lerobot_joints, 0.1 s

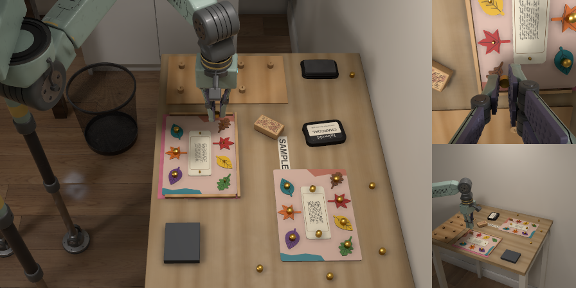R joints -65 103 74 123 71 96 32, 610 10 74, 1 0 -100, -100 5 -1, 10. Torso joints 567. Base. Camera 602 -820 1016, 0 61 -79, 100 0 0
{"j1.pos": -65.3, "j2.pos": 102.6, "j3.pos": 74.0, "j4.pos": 123.0, "j5.pos": 71.4, "j6.pos": 95.9, "j7.pos": 32.5, "grip.pos": 8, "t1.pos": 566.8, "forward.pos": 0.0, "left.pos": 0.0, "turn_left.pos": 0.0}

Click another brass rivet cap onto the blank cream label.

{"j1.pos": -67.0, "j2.pos": 102.1, "j3.pos": 73.8, "j4.pos": 129.6, "j5.pos": 70.3, "j6.pos": 94.6, "j7.pos": 27.8, "grip.pos": 0, "t1.pos": 566.9, "forward.pos": -0.1, "left.pos": 0.0, "turn_left.pos": 0.0}
